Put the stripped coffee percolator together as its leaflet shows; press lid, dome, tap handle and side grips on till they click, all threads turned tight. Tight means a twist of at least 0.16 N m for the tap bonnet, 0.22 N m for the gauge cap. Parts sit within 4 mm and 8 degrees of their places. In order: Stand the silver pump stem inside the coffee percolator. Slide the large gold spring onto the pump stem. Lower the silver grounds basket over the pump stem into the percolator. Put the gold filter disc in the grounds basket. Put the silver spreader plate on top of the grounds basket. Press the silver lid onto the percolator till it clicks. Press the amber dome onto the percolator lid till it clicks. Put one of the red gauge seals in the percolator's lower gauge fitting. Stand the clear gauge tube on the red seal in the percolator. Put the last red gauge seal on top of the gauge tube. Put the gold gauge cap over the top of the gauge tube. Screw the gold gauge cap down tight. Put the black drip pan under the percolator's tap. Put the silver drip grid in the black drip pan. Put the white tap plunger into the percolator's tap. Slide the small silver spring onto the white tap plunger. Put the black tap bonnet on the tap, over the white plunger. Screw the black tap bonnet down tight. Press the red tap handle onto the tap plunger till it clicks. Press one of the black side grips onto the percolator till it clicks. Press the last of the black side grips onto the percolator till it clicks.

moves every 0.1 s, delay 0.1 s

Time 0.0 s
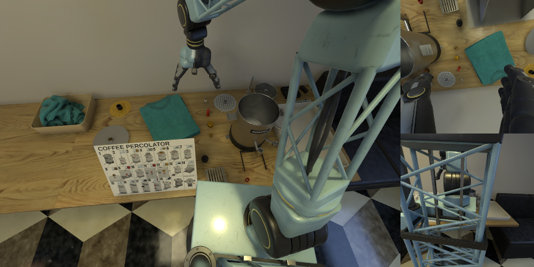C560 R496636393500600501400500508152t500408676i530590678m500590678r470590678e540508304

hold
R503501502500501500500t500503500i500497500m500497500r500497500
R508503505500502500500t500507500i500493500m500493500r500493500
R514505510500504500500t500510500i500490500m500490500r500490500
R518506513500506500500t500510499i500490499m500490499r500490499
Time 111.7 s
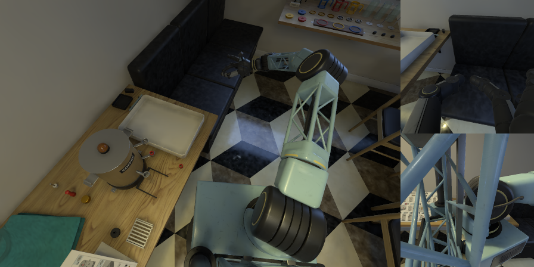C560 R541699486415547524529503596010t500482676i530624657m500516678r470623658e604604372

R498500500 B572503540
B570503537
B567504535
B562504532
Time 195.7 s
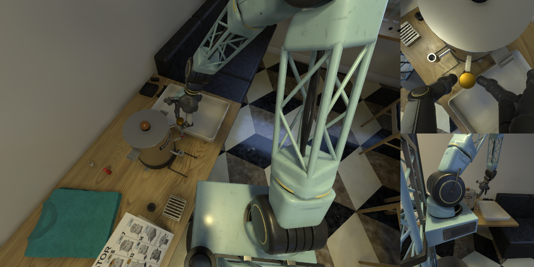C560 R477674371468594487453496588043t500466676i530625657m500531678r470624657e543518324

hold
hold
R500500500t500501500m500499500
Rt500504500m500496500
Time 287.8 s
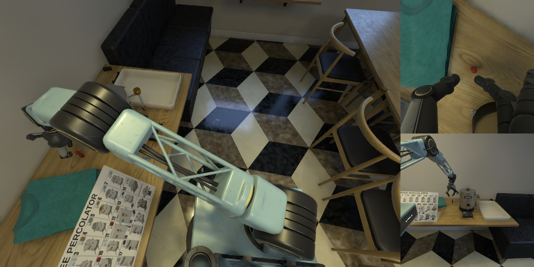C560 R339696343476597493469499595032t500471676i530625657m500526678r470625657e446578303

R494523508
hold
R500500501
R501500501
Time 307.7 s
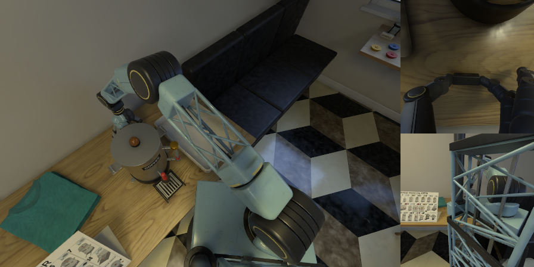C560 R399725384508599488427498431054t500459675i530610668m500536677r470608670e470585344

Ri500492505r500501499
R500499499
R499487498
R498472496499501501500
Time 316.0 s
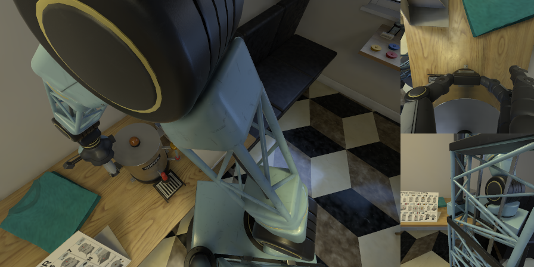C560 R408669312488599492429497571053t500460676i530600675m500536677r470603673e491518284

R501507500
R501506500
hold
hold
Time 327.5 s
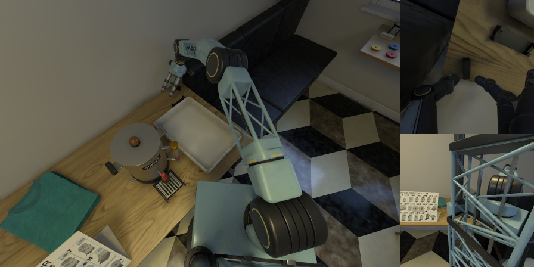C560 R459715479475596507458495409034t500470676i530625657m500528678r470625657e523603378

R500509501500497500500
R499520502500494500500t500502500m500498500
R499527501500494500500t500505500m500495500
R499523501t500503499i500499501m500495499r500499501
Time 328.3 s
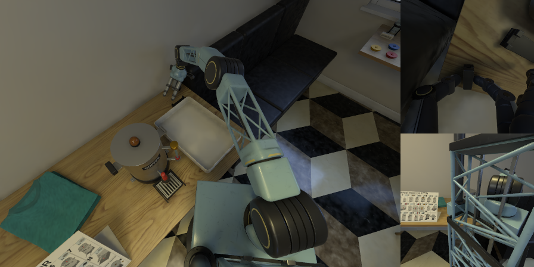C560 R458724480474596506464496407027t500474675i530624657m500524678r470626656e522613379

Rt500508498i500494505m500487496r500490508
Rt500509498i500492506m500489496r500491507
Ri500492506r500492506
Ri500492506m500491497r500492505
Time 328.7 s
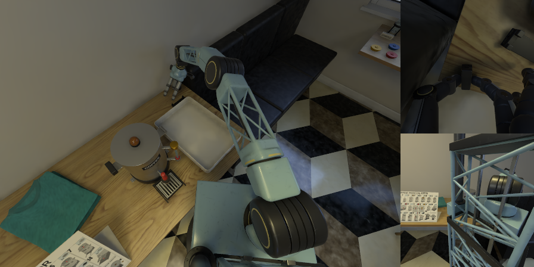C560 R458725480474596506464497407017t500476675i530617663m500517676r470615665e522612379

Rt500508498i500492505r500492505
Ri500492505r500492505
Ri500492505m500490497r500492505
Ri500493504r500492505
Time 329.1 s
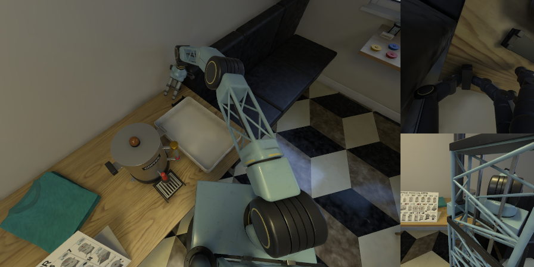C560 R458725480474596506464497407017t500477675i530607669m500518676r470606671e522612379

R499501498t500508498i500493504r500494503
R498488496499501500500i500493504
R496475492499503500500
R487473480500506500500t500508498i500494503m500488496r500497501
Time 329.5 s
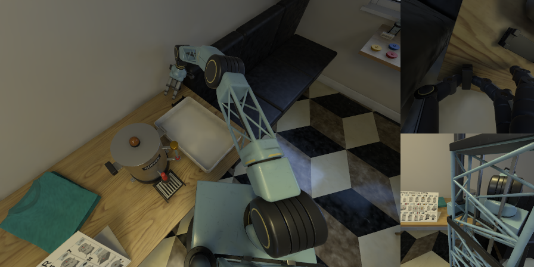C560 R458722478475597506463496407017t500477675i530599674m500518677r470598675e522611379

R479485466500510500500t500507498m500490497r500496501
R471496455499513500500t500506498m500491497
R468498449499517500500t500507498m500489497
R465498444500520500500t500508497m500488495
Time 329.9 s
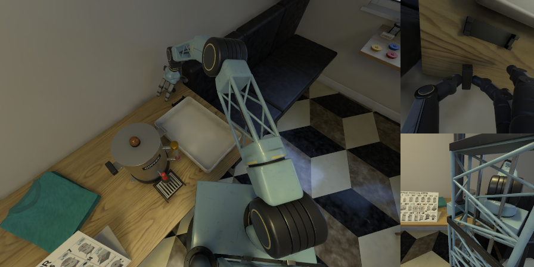C560 R449717465475596510449496414017t500477675i530595676m500518677r470594676e520592375

R464498442500522499500e455457467
R464498444499522499500t500509497m500487495e450464463
R467498448499522500500e449471461
R469499452500522500500e449478459
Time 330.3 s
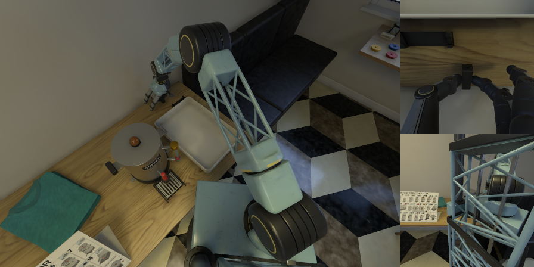C560 R436716445479596516428496431017t500477675i530594676m500518677r470594676e503575362

R470499454500521499500e451483458
R470499455500520499500e452487457
R471498455500520499500e456490458
R470499453500520499500e462492460
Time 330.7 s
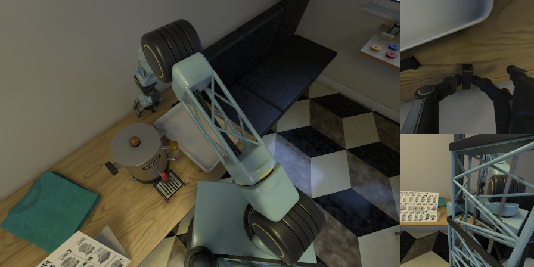C560 R422716423485596522409495458017t500478675i530594676m500518677r470594676e484567346

R469499452500520499500e468494463
R468499452500520499500e471496465
R468499451500519500500e469498460
R466499448500518500500e465500453
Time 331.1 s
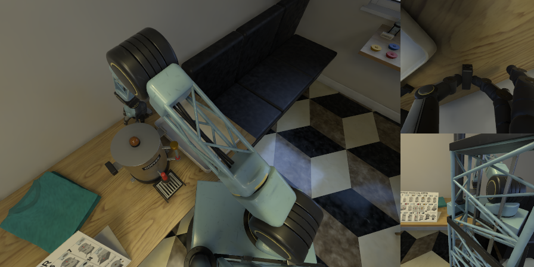C560 R409716404492596525401495485017t500478675i530594676m500518677r470594676e470564330

R466500446500516499500
R473509458500512499500
R484520475500508500500
R494520491500504500500
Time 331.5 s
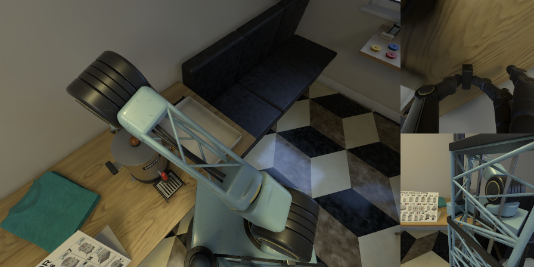C560 R398718385497596526400496505017t500478675i530594676m500518677r470594676e457565313

R498509498t500508498m500489497
Rt500507498m500491497
Rt500504499m500495498
Rt500503499i500503499m500495498r500503499
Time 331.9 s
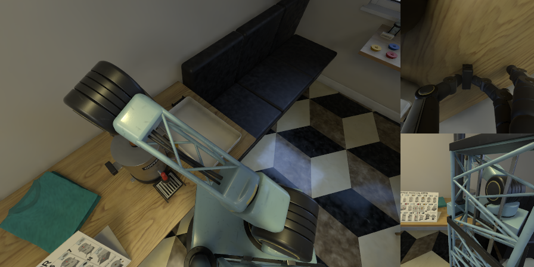C560 R396722384498596526400495508017t500478675i530594676m500518677r470594676e453570310

Ri500505498r500505498
R500501500i500506497m500494498r500506498
R500504499
R500507499i500503498r500503498
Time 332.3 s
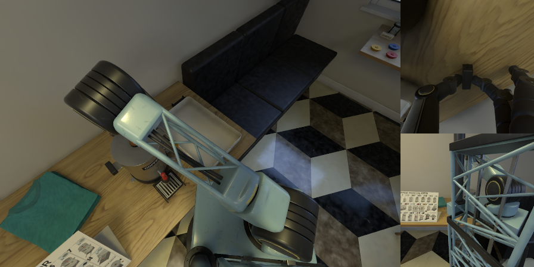C560 R396722384498596526400495508018t500477675i530599675m500519677r470599674e453570311

R500508499
R500507500t500502500m500496499r500501499
Rt500501500i500499501m500499500r500500501
Rt500499500i500499501m500501500
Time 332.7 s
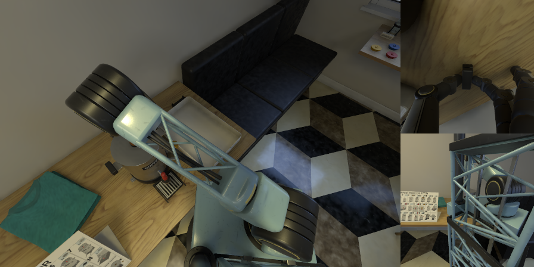C560 R396724384498596526400495508018t500477676i530601673m500519677r470601673e453572311

Rr500499501
Rt500498500m500501500
Rm500501500
Rt500494500m500504500
Rt500491500i500511494m500508500r500511493
Rt500490501i500516490m500506500r500516490
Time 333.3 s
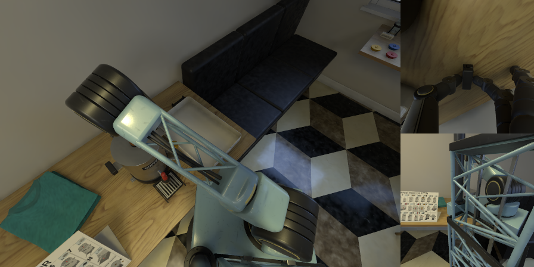C560 R396725384498596526400495507024t500475675i530601674m500522678r470601674e453572311

Rt500491501i500516489r500516489
Rt500492501i500513490r500514490
Rt500494501i500510492m500501500r500509493
Rr500506495
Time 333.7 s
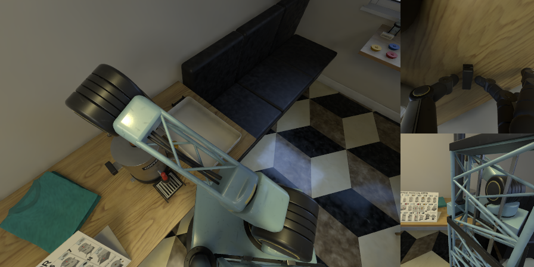C560 R396725384498596526400496507036t500468675i530619661m500527678r470620661e453572311

hold
Rt500497501r500501499
R502496499t500492501i500501499m500505500r500503497
R502482499t500487501m500509500
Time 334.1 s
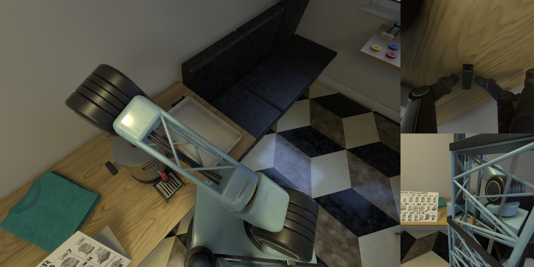C560 R396724384498596526400496507038t500467675i530624658m500528678r470622660e453572311

R506471503499503500500t500488500m500511500
R518472511498510501500t500491500m500512500
R531483519495518501500t500493500m500511500
R540492524493526501500t500496500
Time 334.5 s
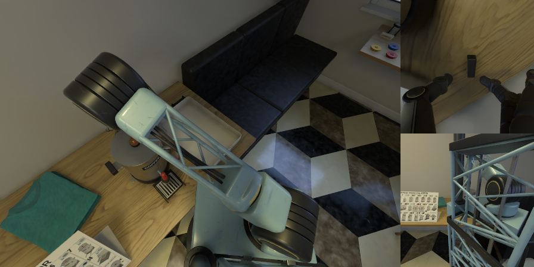C560 R399716385499597525401495513060t500455676i530624657m500539678r470622659e456565311

R540496525492533502500
R533497520491538504500
R521497513491541506500
R507497506492543508500
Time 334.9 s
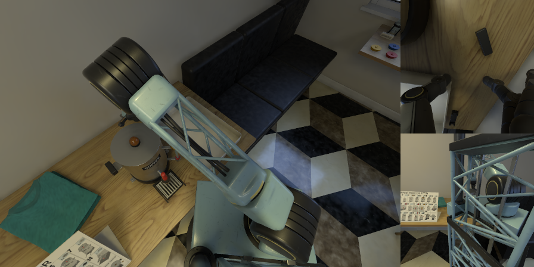C560 R416713395504599512420495560071t500451676i530624657m500546678r470622659e463563320

R493497497493543509500e500503503
R479497489494541509500
R469497482496537509500
R461497478498534509500
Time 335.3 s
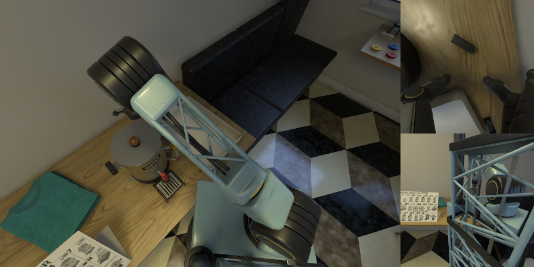C560 R411712393495600502469496595071t500451676i530624657m500546678r470622659e463564322

R462500478499529507500
R470508483499520505500
R482512489500511504500
R493508496500505502500
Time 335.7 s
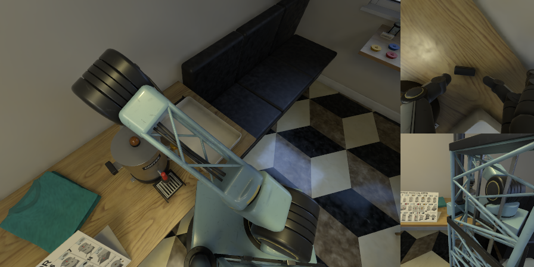C560 R397714385488599504505497600071t500451676i530624657m500546678r470622659e458566315

hold
R500500500
hold
hold
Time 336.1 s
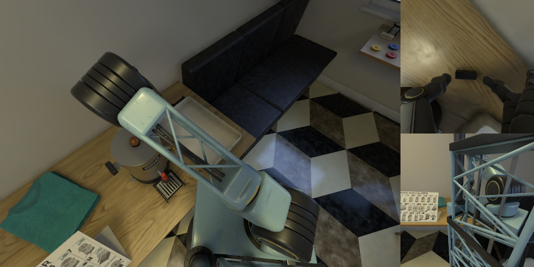C560 R396715384487599504508497600071t500451676i530624657m500546678r470622659e457567314

R501511499500501500500
R502522498500502500500t500502500m500498500r500503497
R502527498500502500500t500501500m500499500
R501521499t500506499i500498502m500492499r500501499
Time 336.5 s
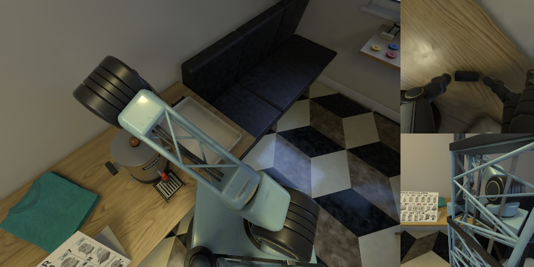C560 R397721384487599504509497600070t500452676i530624657m500546678r470622660e456570315

R501513499t500501500i500501500m500499500r500503497
Rt500502500m500498500
Rt500509499i500498502m500488498r500501499
Rt500514498i500493506m500479496r500497503
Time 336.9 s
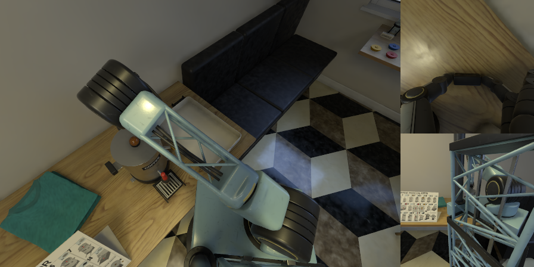C560 R396725384487599504510497599065t500454675i530625657m500542678r470621660e455574317

Rt500521496i500490508m500472493r500494505
Rt500521496i500491507m500475493r500492506
Rt500523496i500492506m500475493r500492506
Ri500492505r500494504
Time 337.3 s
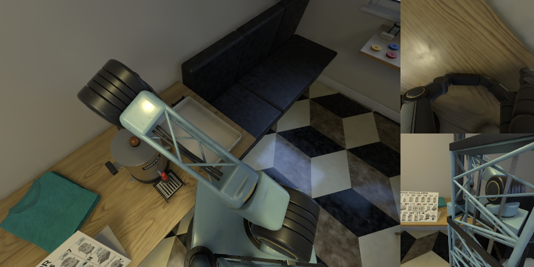C560 R396725383487599503510498599054t500457675i530615665m500534676r470614666e455574317

Ri500492505m500474493r500495503
Ri500492505r500496502
Ri500492505m500473492r500495503
Ri500492504r500494504
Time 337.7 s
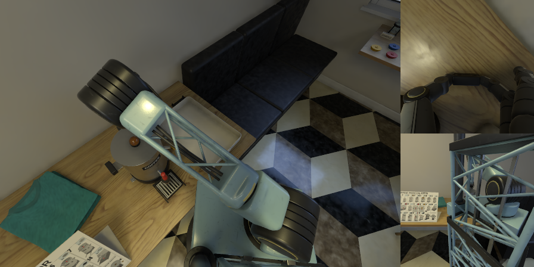C560 R396725383486599503510498599054t500458675i530605671m500535677r470607670e455574317

R501494502r500493504
R502479503r500496502
R509463509502497500500i500496502m500472492r500499500
R523453520501492500500r500499500e522467504
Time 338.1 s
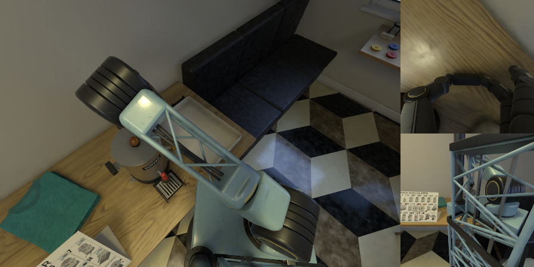C560 R397720384487599504510497599053t500459675i530598675m500536677r470600674e456571316

R536451525500487500500r500497501e531463512
R543451522499484500500e537460513
R545451508499483500500i500499500m500471491r500496502
R547453496500482500500
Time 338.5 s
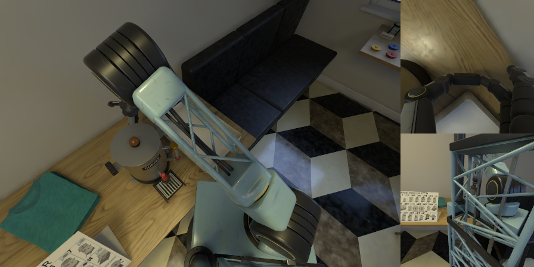C560 R411701392485599502491496600053t500459676i530595676m500536677r470598675e467557319

R547455487500481500500
R547455483499480500500
R547455483499480499500
R548455483499481499500
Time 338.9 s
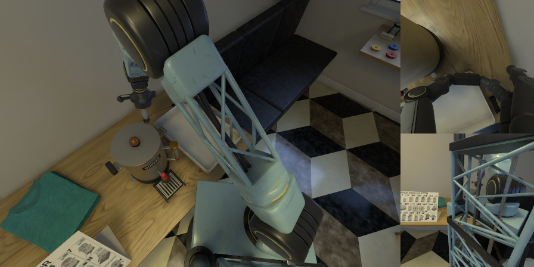C560 R430682387485599499465495594053t500459676i530594676m500536677r470595676e485537318

R547455482499481499500
R548455481499481499500
R542462472499482499500e537469473
R532475457499484499500
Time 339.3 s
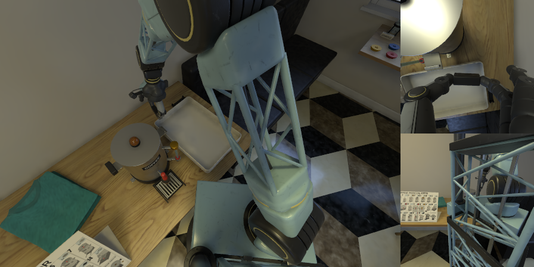C560 R449664380486599496441495581053t500459676i530594676m500536677r470595676e504521311

R520490451499487499500
R510504460499491499500
R504510476499495499500
R501508489
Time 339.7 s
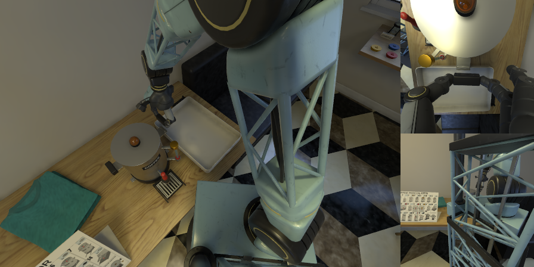C560 R457661363487599494429495570053t500459676i530594676m500536677r470595676e514513300

hold
hold
hold
R497508498499501499500
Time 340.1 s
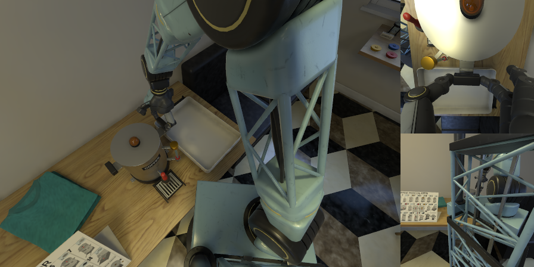C560 R457662362488599493428496570053t500459676i530594676m500536677r470595676e513513300

R495516496
R495518496499501499500
R497513498
R500506499
